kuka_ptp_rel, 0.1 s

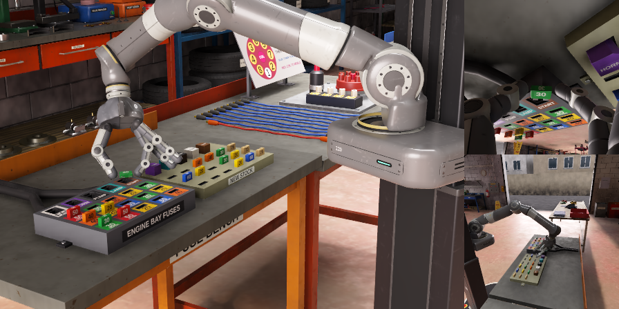R joints 41 63 -40 68 20 102 83, 422 -504 33, 16 39 -91, -93 37 0, 38, tips 0 -32 176, 30 118 163, 0 30 178, -30 125 157. Torso joints 773. Base. Camera 1146 989 563, -55 -79 -29, -82 58 -2

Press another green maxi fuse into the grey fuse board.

PTP_REL {A1 -0.01, A2 -0.01, A3 0.00, A4 0.06, A5 0.03, A6 -0.05, A7 -0.02}
GRIP(39.1)
SET_index({index_x 0.0, index_y 1.8, index_z -0.8})
